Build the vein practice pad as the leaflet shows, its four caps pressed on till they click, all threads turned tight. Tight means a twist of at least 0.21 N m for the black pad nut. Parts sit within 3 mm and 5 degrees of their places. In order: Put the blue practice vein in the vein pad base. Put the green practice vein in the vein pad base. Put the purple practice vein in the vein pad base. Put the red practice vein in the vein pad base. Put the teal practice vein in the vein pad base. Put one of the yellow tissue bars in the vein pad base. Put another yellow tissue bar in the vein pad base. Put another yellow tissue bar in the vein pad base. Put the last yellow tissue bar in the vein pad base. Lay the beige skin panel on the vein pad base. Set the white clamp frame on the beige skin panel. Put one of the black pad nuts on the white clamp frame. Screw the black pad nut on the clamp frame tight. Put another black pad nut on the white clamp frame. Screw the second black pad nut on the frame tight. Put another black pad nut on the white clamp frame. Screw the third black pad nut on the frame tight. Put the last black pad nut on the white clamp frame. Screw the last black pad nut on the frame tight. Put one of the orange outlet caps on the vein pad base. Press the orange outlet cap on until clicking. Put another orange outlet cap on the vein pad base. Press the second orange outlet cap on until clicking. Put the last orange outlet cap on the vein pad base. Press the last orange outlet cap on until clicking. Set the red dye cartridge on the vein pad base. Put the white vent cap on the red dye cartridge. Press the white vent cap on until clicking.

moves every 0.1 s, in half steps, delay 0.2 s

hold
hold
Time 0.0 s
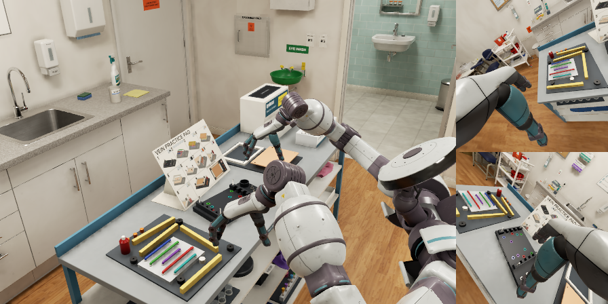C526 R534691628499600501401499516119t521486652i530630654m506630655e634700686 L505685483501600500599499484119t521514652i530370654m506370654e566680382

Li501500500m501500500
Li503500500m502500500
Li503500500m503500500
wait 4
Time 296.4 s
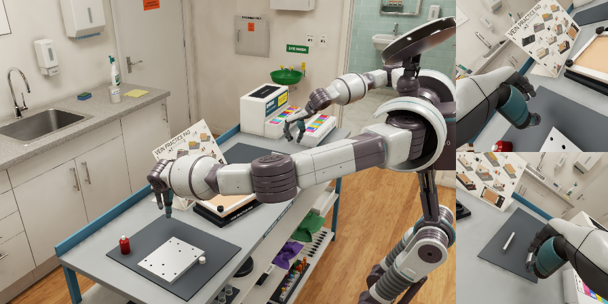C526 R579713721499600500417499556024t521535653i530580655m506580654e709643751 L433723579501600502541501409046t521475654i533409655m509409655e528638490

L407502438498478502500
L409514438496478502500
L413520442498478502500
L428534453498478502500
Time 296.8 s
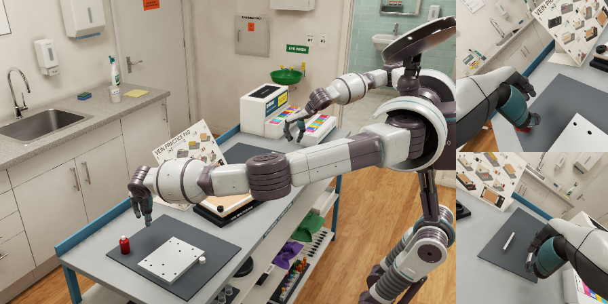C526 R580714721499600500417499556024t521535653i530580655m506580654e709642751 L414723566501600501555500416046t521475654i533409655m509409655e524642498

L447548465498480502500
L470550481496486502500
L487542493496492502500e496518528
L498526502498496502500
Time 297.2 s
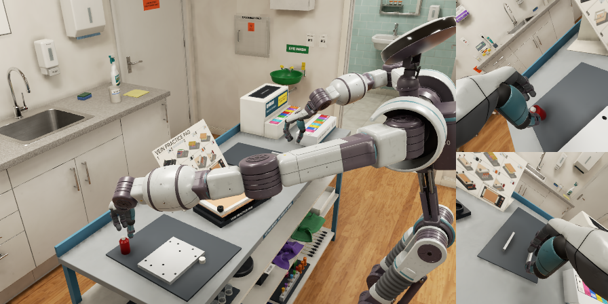C526 R579714721499600500417499556024t521535653i530580655m506580654e709642751 L399729556501600501566500425046t521475654i533409655m509409655e521649513

hold
hold
L500500500
hold
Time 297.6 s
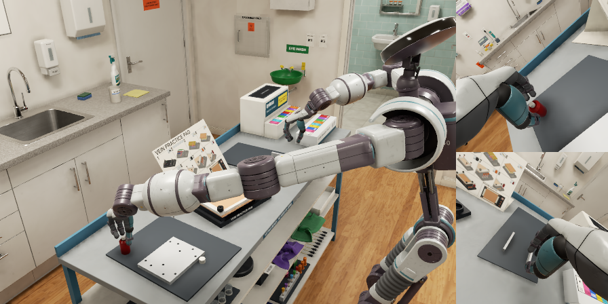C526 R579714721499600500417499556024t521535653i530580655m506580654e709643751 L398735556501600500569499428046t521475654i533409655m509409655e520652516

hold
hold
hold
L500508500
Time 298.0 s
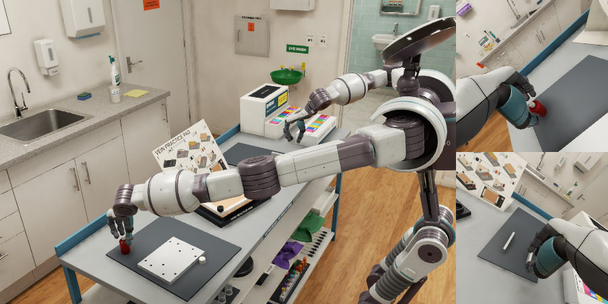C526 R579714721499600500417499556024t521535653i530580655m506580654e709643751 L398735556500600500569499428046t521475654i533409655m509409655e520652516

L500516500
L500520500
L500518500
L500516500
